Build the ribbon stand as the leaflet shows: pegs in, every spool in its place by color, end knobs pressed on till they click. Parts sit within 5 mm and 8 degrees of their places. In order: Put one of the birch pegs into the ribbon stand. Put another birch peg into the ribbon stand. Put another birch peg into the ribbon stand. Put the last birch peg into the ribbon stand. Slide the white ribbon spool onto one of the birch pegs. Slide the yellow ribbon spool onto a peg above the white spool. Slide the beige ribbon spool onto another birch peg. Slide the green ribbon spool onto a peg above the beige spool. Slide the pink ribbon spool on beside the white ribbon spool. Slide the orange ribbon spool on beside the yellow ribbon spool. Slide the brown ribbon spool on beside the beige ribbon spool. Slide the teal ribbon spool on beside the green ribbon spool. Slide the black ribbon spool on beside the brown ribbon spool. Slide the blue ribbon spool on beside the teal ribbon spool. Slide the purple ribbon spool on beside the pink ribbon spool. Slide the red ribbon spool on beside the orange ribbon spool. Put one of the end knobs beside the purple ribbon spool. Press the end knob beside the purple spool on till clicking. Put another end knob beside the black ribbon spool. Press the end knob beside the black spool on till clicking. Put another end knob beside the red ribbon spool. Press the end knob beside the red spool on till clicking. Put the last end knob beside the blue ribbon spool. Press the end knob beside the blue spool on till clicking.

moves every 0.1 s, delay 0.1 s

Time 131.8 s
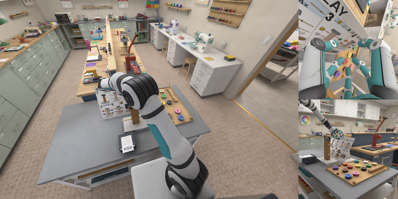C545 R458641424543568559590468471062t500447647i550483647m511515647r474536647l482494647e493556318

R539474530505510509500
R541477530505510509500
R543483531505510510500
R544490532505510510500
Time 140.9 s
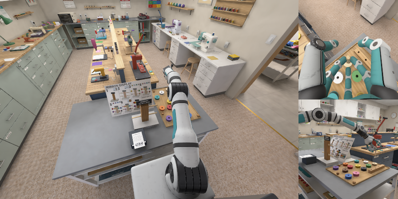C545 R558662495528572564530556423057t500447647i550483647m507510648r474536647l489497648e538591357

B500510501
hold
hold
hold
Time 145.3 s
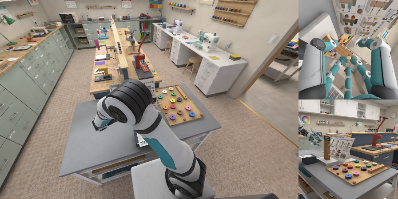C545 R466655377557542570555416506057t500447647i550483647m507510648r474536647l489497648e487550301

R502499498500500499500
hold
hold
hold
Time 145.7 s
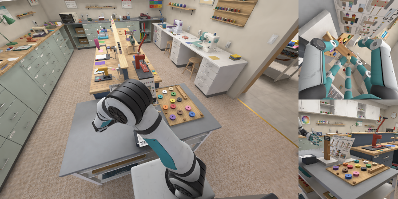C545 R467655376558541570552415507057t500447647i550483647m507510648r474536647l489497648e487550300

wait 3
R502499499
hold
R502499500
hold
hold
R501502505500499501500
R502505512499499502500
R506507516499498503500
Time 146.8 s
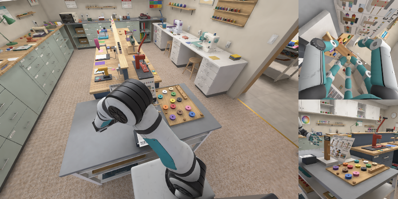C545 R467655377557541571553415507057t500447647i550483647m507510648r474536647l489497648e487550301

R509508517499498504500
R511505512
R512501506500499501500
R512499502
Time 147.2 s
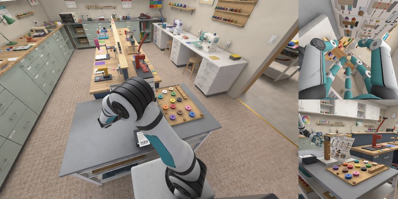C545 R470659383554545571556418509057t500447647i550483647m507510648r474536647l489497648e489550304

R512499502
R513499503
R515499503
R514499503
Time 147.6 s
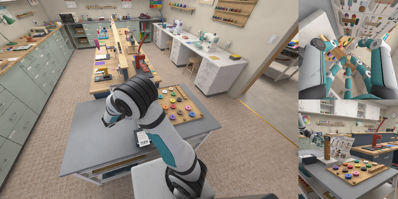C545 R474659385554545571556418509057t500447647i550483647m507510648r474536647l489497648e491549305

R512499502
R507499501
R504499500
hold
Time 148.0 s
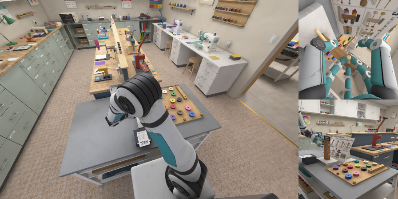C545 R479659386554545571556418509057t500447647i550483647m507510648r474536647l489497647e493548305

hold
Rm502502500l497499500
hold
Rm501503500
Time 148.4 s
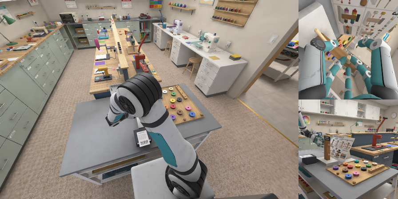C545 R480659386554545571556418509057t500447647i550483647m507510648r474536647l489496647e494548305

Rm501503500l497499500
Rm501503500l497499500
Rm502502500l497499500
Rm502502500l497499500
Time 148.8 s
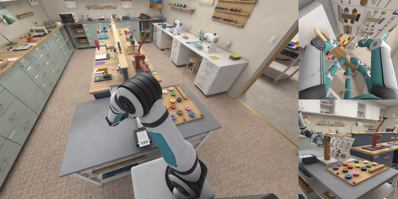C545 R480659386554545571556418509059t500447647i550483647m509513647r474536647l485495647e494548305

hold
hold
R496497495m500500499
R491495491m500500499
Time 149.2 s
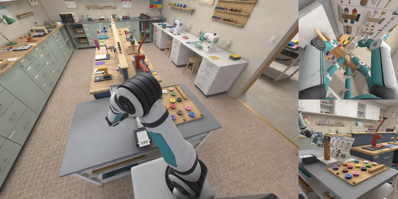C545 R480659386554545571556418509061t500447647i550483647m511515647r474536647l483494647e494548305

R487493487
R485493486
R486493488
R490495491
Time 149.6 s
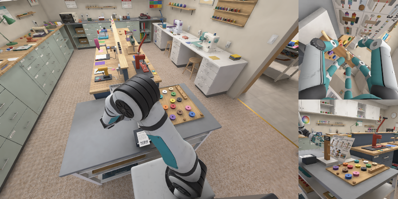C545 R473656381554545572556418510061t500447647i550483647m511514646r474536647l482494647e492547302

R496497495
hold
R501499499
hold
Rm504505500r505493500l494498500
Rr504495502
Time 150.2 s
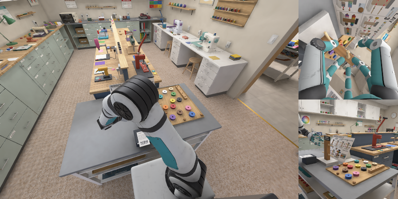C545 R471656379554545571556418509061t500447647i550483647m511515646r474536647l482494647e491547301

Rm504505500r506492499l494498500
Rm504505499r508489496l494498499
Rm504505499r508489496l494498499
Rm504506500r508489495l494498499
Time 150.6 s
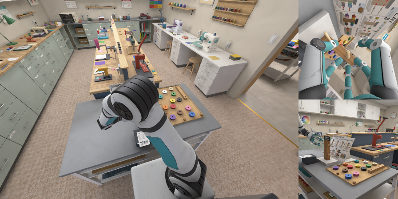C545 R471656379554545571556418509058t500447647i550483647m515520646r480527646l476492647e491547301

Rm505508501r508489494l492498500
Rm505508501r507490494l491497501
Rm505508501r507490493l491497501
Rr507490492
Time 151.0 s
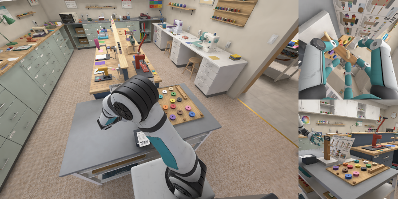C545 R471656379554545571556418509054t500447647i550483647m520528646r490514640l467489646e491547301

Rr507491492
Rm501501500r506491491
Rr506492491
R501497500500500501500r506492491
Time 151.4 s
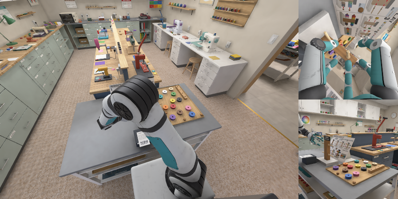C545 R471656379554545571556418509049t500447647i550483647m523533647r497504632l462488647e491547301

R500489502501501503500r505493490
R499480504503503506500r505493490
R500470511506504510500r505494489
R501465519508504513500r504494489
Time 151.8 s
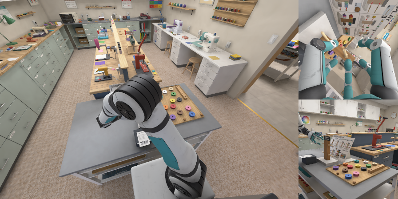C545 R471651380553546571560420507052t500447647i550483647m524533647r505494618l462487647e494545300

R504467527508504515500r504495489
R507472534509505516500r503495489
R512479539509505516500r503496489
R516484542509504515500r503496488
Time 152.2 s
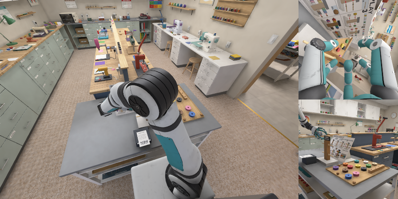C545 R471638392548548574576435493057t500447647i550483647m524533647r510487605l462487647e503541299

R523488543509504515500
R529492543509504515500
R534497541509504515500
R537501538508504515500
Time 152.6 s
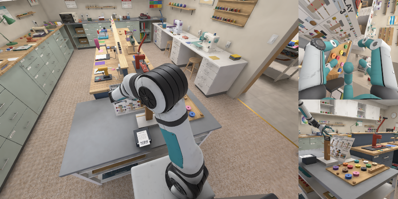C545 R479633409543549576587454481060t500447647i550483647m524533647r512483595l462487647e509540303

R540505535507504514500
R542508533506504513500
R544510530506504513500
R545512528506504514500
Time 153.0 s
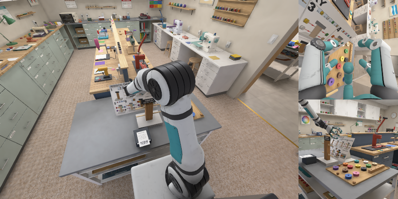C545 R497635427537549579593478470060t500447647i550483647m524533647r512483594l462487647e514541309

R546514526505504514500
R546514526504505513500
R546516525504505514500
R545517524504504515500
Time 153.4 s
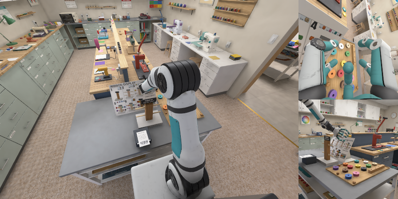C545 R514640438533549580593498463060t500447647i550483647m524533647r512483594l462487647e521543316

R544520524504504515500
R541523526504504515500
R534528529503504516500
R527533531503504516500
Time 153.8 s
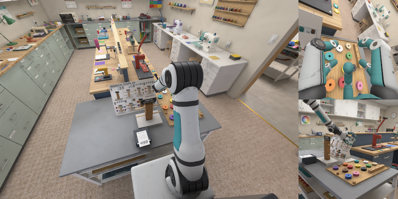C545 R535650451527552581587523457060t500447647i550483647m524533647r512483594l462487647e528548326

R520537531503504516500
R514539530503503517500
R509541530503502517500
R506543529502502516500
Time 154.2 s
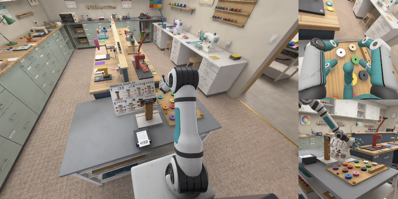C545 R544666465518554582576545453061t500447647i550483647m524533647r512483594l462487647e534561340

R503542527502503516500
R501537524502503515500
R500527517501501511500
R499517510501500507500
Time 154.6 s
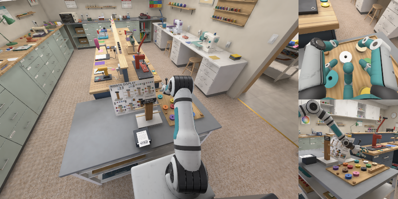C545 R546682476510556582562561451061t500447647i550483647m524533647r512483594l462487647e538579351

R498508505500500504500
R498503502
R499500500
R499500500501500500500
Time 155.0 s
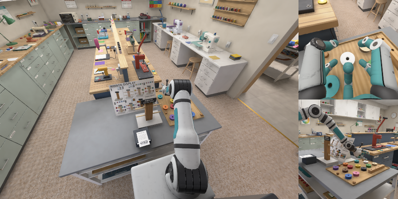C545 R546690480505557582556567451061t500447647i550483647m524533647r512483594l462487647e539585354

R500499500
hold
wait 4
R499499499
hold
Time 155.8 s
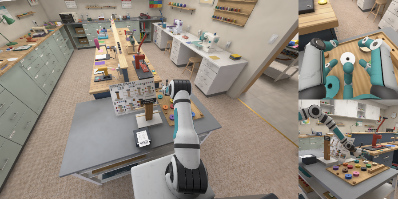C545 R545690481505556583556567451061t500447647i550483647m524533647r512483594l462487647e539585354

hold
hold
R500503507500503500500
R500509514500506501500
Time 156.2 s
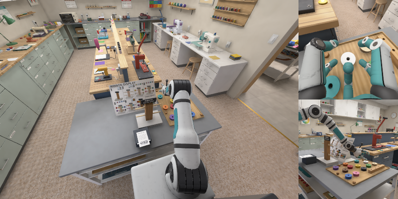C545 R545690481506556583556567451061t500447647i550483647m524533647r512483594l462487647e539585354

R499519512500505501500
R500523506500503500500
R501520501
R501513499
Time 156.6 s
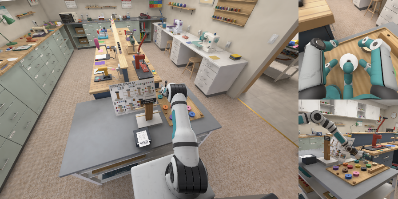C545 R545699486511557582552567447061t500447647i550483647m524533647r512483594l462487647e537595357

R500506499
R500502499
hold
hold
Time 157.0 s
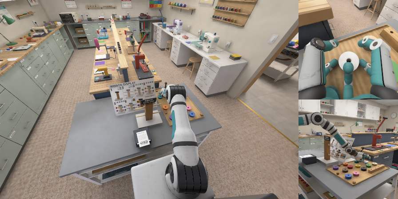C545 R545702486511556582552567447061t500447647i550483647m524533647r512483594l462487647e537598358

hold
Rm498497501l503501501
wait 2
Rm497496500l505502500
Rm497496499l505502499
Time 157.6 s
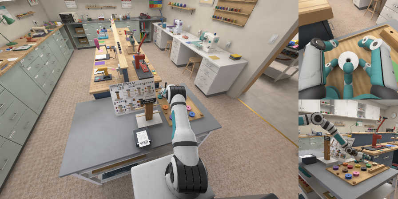C545 R545702486511556582552567447058t500447647i550483647m522531648r512483594l464488648e537598358

Rm497495499l505502499
Rm497495499l506502499
Rm496494498l506502498
Rl506503498
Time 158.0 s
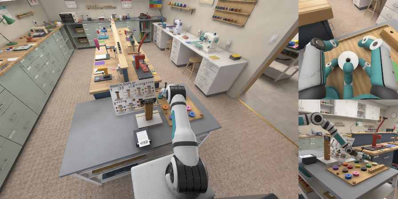C545 R545702486511556582552567447057t500447647i550483647m521528648r512483594l467488648e537598358

Rm494496498l506504498
Rl506505498
Rm492497498
R500497499
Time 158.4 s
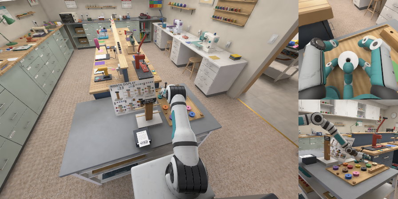C545 R545702486511556582552567447057t500447647i550483647m521528648r512483594l467489648e537598358

R501491499
R501483499
R501480499
R500482499
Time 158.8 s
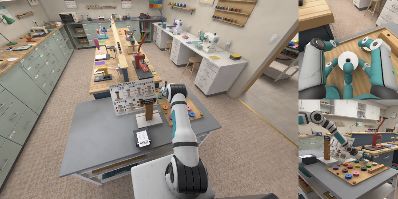C545 R545697486511556582552567447057t500447647i550483647m519530648r512483594l467489648e537595357

R500490499
hold
hold
R500489498501500499500
